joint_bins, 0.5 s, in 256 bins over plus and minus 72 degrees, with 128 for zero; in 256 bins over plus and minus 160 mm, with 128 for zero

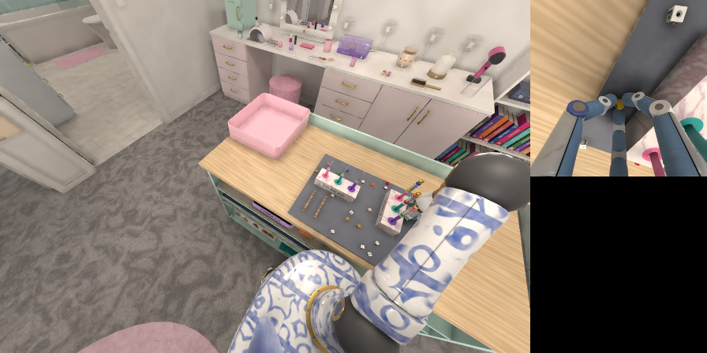R joints 3 47 -21 89 20 47 -121, 558 -159 27, 1 -1 -100, 2 100 -1, 12, tips 0 -12 147, 12 7 147, -14 9 148. Torso joints 503. Base. Camera -1 191 715, 47 31 -83, 55 -83 0

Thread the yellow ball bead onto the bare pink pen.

128 128 128 128 128 128 128 0 128 130 127 127 127 127 129 127 127 128 128 128 128
